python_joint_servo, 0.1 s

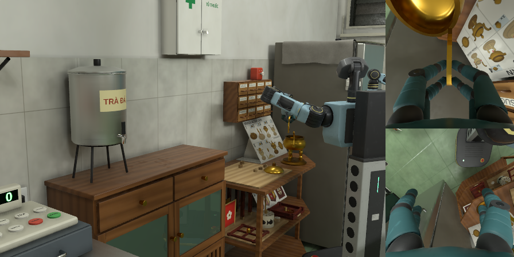R joints 46 102 7 137 139 -116 -36, 218 -300 371, 0 0 -100, 0 100 0, 112, tips 19 -66 131, 19 66 131, -19 66 131, -19 -66 131. L joints 118 36 -114 98 -82 37 109, 590 29 284, 50 -50 -71, 70 71 -1, 2, tips 19 8 130, 19 -10 131, -19 -10 131, -19 10 131. Torso joints 610. Base. Camera -1698 1624 676, 92 -36 -17, -37 -93 0
right.servo_j([0.799, 1.783, 0.118, 2.391, 2.423, -2.019, -0.625])
right.gripper.move(0.112)
right.move_thumb(0.019, -0.066, 0.131)
right.move_index(0.019, 0.066, 0.131)
right.move_middle(-0.019, 0.066, 0.131)
right.move_ring(-0.019, -0.066, 0.131)
left.servo_j([2.052, 0.624, -1.982, 1.709, -1.426, 0.647, 1.900])
left.gripper.move(0.002)
left.move_thumb(0.019, 0.008, 0.130)
left.move_index(0.019, -0.010, 0.131)
left.move_middle(-0.019, -0.010, 0.131)
left.move_ring(-0.019, 0.010, 0.131)
torso.move(0.610)
base.move(0.000, 0.000, 0.000)

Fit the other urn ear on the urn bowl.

right.servo_j([0.801, 1.783, 0.117, 2.390, 2.425, -2.019, -0.625])
left.servo_j([2.030, 0.398, -2.034, 1.599, -1.599, 0.582, 2.217])
left.gripper.move(0.000)
left.move_thumb(0.019, -0.005, 0.124)
left.move_index(0.019, 0.013, 0.118)
left.move_middle(-0.019, 0.013, 0.118)
left.move_ring(-0.019, -0.012, 0.118)
